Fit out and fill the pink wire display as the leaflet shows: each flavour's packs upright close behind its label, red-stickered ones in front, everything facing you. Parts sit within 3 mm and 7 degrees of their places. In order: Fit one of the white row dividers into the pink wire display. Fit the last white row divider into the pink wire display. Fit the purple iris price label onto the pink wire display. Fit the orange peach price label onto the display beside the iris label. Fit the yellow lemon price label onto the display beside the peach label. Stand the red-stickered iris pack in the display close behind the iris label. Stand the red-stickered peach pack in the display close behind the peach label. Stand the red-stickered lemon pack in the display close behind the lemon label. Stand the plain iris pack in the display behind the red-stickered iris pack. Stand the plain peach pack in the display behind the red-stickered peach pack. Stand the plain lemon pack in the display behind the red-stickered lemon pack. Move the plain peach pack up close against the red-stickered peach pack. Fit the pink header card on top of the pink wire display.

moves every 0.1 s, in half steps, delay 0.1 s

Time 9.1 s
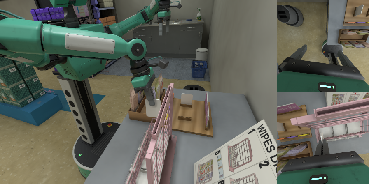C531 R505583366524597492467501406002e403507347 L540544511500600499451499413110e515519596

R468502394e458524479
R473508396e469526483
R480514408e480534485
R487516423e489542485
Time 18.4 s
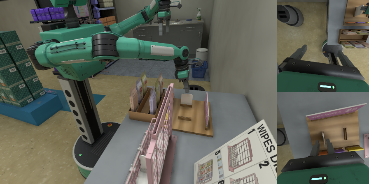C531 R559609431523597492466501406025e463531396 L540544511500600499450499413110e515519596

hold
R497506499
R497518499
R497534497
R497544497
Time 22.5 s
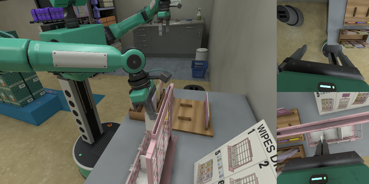C531 R505587352524597493467502406002e400516343 L540544511500600500450500413110e515519596

hold
hold
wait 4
R499498503
hold
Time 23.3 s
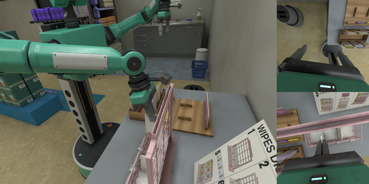C531 R505587351524597493467501406002e400517342 L540544511500600500450500413110e515519596

hold
hold
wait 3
R500510500
R504526498
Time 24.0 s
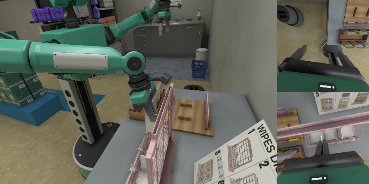C531 R505588352525597493467501406002e400517342 L540544511500600499450500413110e515519596

R503550497
R501570497e519528498
R500574500e522530499
R498564501e520526500
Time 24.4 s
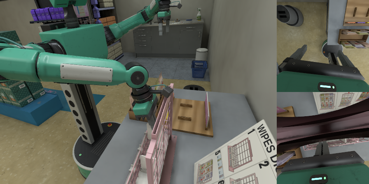C531 R506600351524597493466501406002e402521342 L540544511500600500450500413110e515519596

R496546502
R496530502
R496522502
R498522501
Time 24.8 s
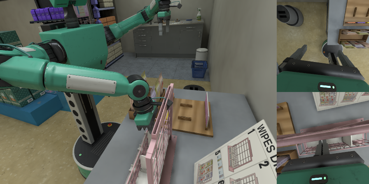C531 R506610351525597493467501406002e404525342 L540544511500600499450500413110e515519596

R498520501
R498516501
R498506501500498500500
hold
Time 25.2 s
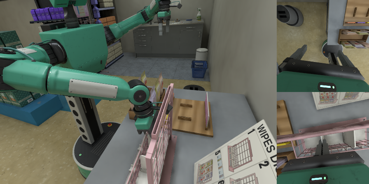C531 R506613351524597493466501406002e405527342 L540544511500600500450500413110e515519596

hold
R496502502500500500515
hold
hold
hold
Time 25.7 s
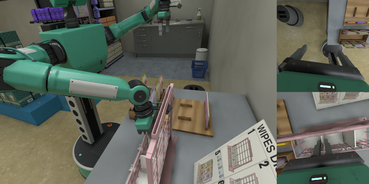C531 R506614351524597492467501406017e405528342 L540544511500600499450499413110e515519596

R498494501
R498484501
R498468501
R499442503500502500500
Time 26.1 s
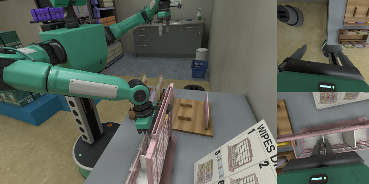C531 R506613351524597493467501406017e405527342 L540544511500600500450500413110e515519596

R499422507500506500500
R502418521501514502500e506456513
R504428535502524504500
R511444550502532506500
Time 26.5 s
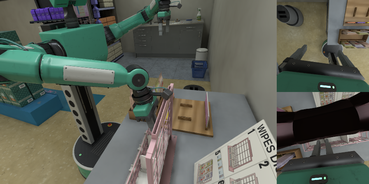C531 R506601352524597492464501407017e404520343 L540544511500600500450500413110e515519596

R514462557502534506500
R515476561504536505500
R516484563504538505500
R517492565504538505500e557480536
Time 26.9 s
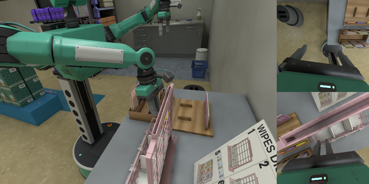C531 R510590365517598488440501420017e411513348 L540544511500600500450499413110e515519596

R518496566504536505503
R519500566503536503500
R520506567505536502500
R521510563506536504500
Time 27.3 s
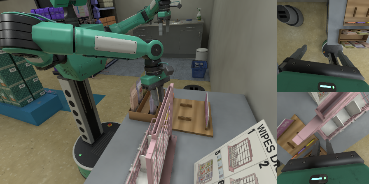C531 R514589379510599487421500439020e422510355 L540544511500600500450500413110e515519596

R521512563506536504503
R521514563505536502500e552504541
R521516563505536502500e551504543
R522518562507536501500
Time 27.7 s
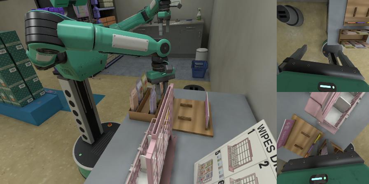C531 R519592393504599489407499463023e433510363 L540544511500600500450500413110e515519596

R524522561506536499503
R523524560506536499500
R523528558506536499500
R524532555506536499500
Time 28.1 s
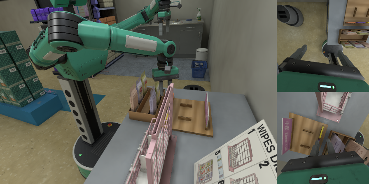C531 R524596405500600492401499486026e443513372 L540544511500600499450499413110e515519596

R523536553506536499500
R523542549508536499500
R521550543507536497503e534532533
R517560534506530498500
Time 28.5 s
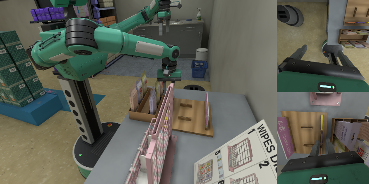C531 R530605418498600498401498517026e451519379 L540544511500600499450499413110e515519596

R511566526504520498500
R506556513502510499500
R502536504
R498516501
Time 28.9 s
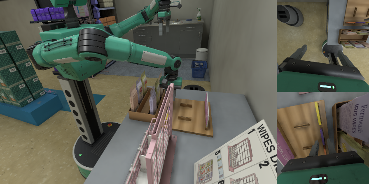C531 R533618424498600501406498533029e456526384 L540544511500600499450499413110e515519596

hold
hold
hold
R497498499
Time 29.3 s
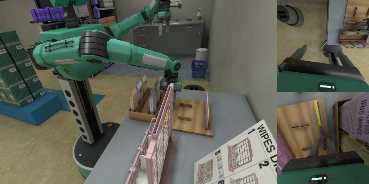C531 R533621424499600501406498533029e457528384 L540544511500600499450499413110e515519596

hold
R497498497
hold
hold
R496498500
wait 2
R497498499
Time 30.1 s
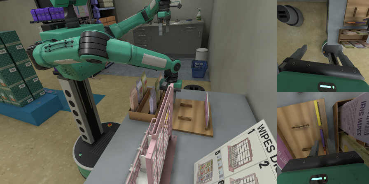C531 R533621424499600501406498533029e457527384 L540544511500600499450499413110e515519596

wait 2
R497506499499502498500
R497516499
R497530499
R497540499
R497534499
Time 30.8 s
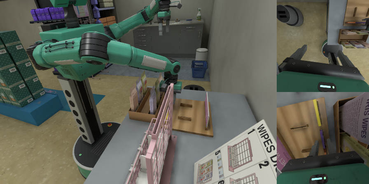C531 R533624424499600501406499534029e457530384 L540544511500600499450499413110e515519596

R497522499
R497508499
hold
R497498499
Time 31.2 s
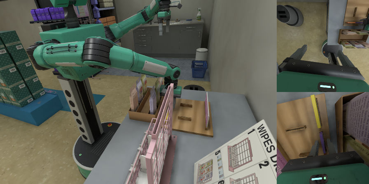C531 R533630424499600501406499534029e458533384 L540544511500600499450499413110e515519596

R497498499501502497471
hold
R497498499500500500500
hold
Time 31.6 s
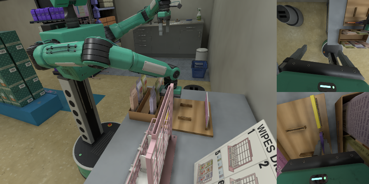C531 R533630424500600501406500535009e458533384 L540544511500600499450499413110e515519596

hold
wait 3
R496486500
R496472500
R497456497
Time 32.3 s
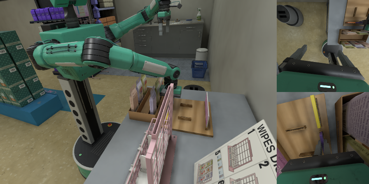C531 R533630424500600501406499534007e458533384 L540544511500600499450499413110e515519596

R492446492
R480438478e479458481
R466436460
R451438443
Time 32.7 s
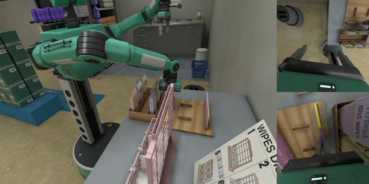C531 R532620423500600501406500534007e455525381 L540544511500600499450499413110e515519596

R440446430
R433456424
R430466423e434472441
R429476421e431478445
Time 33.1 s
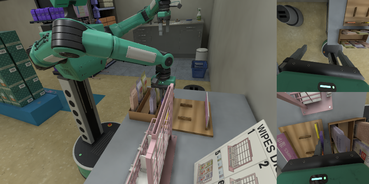C531 R520607407501600501406500534007e441516368 L540544511500600499450499413110e515519596

R430482419e429488446
R430490417e427496446
R431496414e427500451
R432502412e423520446
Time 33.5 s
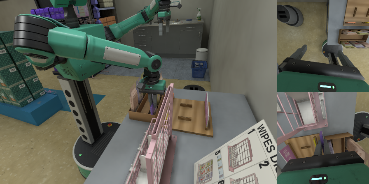C531 R506604390500600501406500534007e425512356 L540544511500600499451499413110e515519596

R436506412501500502500e423536446
R438512411
R443514407
R447518407e434536467
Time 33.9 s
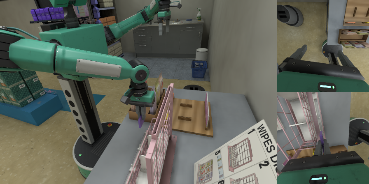C531 R492605371500600502406499534007e407517345 L540544511500600499450499413110e515519596

R451520406e437544470
R456522403
R463522403
R470524400
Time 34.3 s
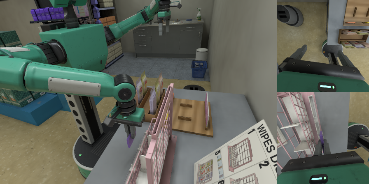C531 R482609350500600502406499534007e393524339 L540544511500600499450499413110e515519596

R477524401
R486524412
R495522428
R498520455
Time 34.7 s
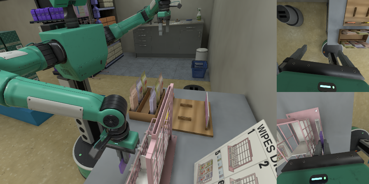C531 R477615330500600502406499534007e388530337 L540544511500600500450500413110e515519596

R500516480e514504503
R500506496
hold
hold
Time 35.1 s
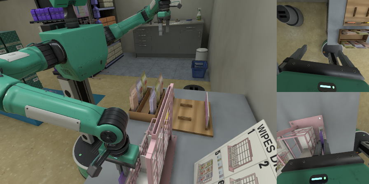C531 R478619323500600501406500534007e390531337 L540544511500600500450500413110e515519596

hold
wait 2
R499498503
R500498504
hold
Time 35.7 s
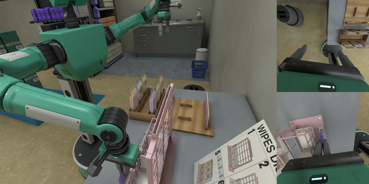C531 R478619323500600501406500534007e390531337 L540544511500600500450500413110e515519596

hold
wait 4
R499504498
R498512496
R499518498
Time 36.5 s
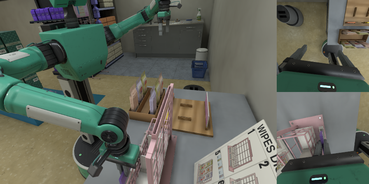C531 R478620323500600501406500534007e390532337 L540544511500600500450500413110e515519596

R498520501
R498520501
R498518501
R498516501
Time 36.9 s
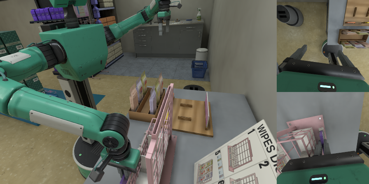C531 R478624323500600501406500534007e391534337 L540544511500600500450500413110e515519596

R498512501
R498506501
hold
hold
R499500503500500500512
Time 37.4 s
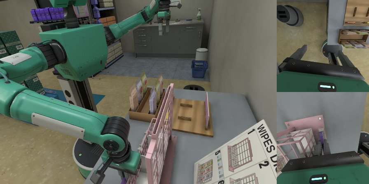C531 R478626323500600501406500534007e392535337 L540544511500600500450500413110e515519596

hold
hold
hold
R498496501
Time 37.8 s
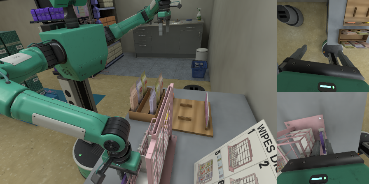C531 R478627323500600501406500534019e392535337 L540544511500600500450500413110e515519596

R498484501
R498470501
R499458507
R498452516
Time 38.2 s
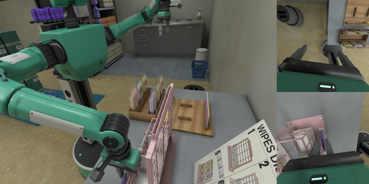C531 R478623323500600501406500534019e391534337 L540544511500600500450500413110e515519596

R502446540
R511444567e507468506
R522448586e519466509
R533454597e536470513
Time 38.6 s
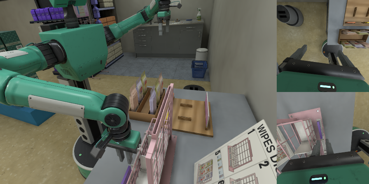C531 R480612333500600501406500534019e389529337 L540544511500600500450500413110e515519596

R539462601e546476515
R543468601e556478519
R547476600e564482523
R549482599500500500503e570484527
